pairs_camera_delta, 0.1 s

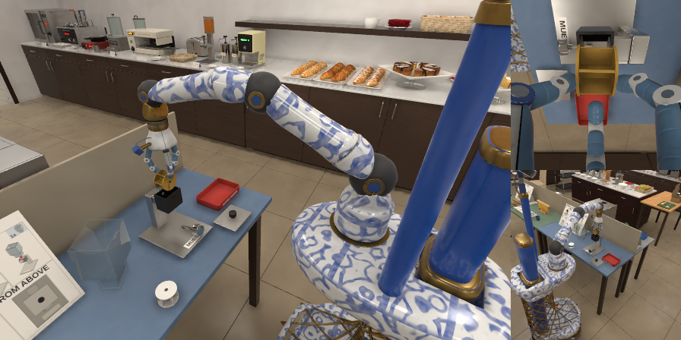R -287 0 910, 0 84 54, -52 -46 72, 35, tips 0 -30 146, 24 17 147, -15 8 143. Base. Camera 761, 0 -84 -54

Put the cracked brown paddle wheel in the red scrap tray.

position x=+1 y=-2 z=+1 grip=-11 thumb thumb_x=+0 thumb_y=+5 thumb_z=-1 index index_x=-2 index_y=-9 index_z=-2 middle middle_x=-5 middle_y=+2 middle_z=+1
